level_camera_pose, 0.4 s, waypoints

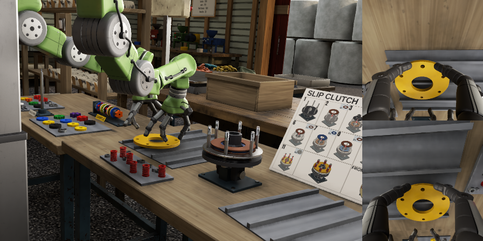R -18 366 1377, -11 98 15, -81 0 -59, 45, tips 19 -31 146, 18 30 147, -18 89 137, -18 -91 136. L -114 365 1508, 11 98 -15, 81 0 59, 45, tips 18 30 147, 18 -30 147, -18 -101 130, -18 103 128. Base. Camera 1250, 1 22 98, 100 -6 0
R495591594489598515419500441045t500500500i500500500m500500500r500500500 L472591627511598485581500559045t500500500i500500500m500500500r500500500 B500500500

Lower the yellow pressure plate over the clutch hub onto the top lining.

R494601596489598515419500441045m500510495r500492495 L472601627511598485581500559045i500501500m500497497
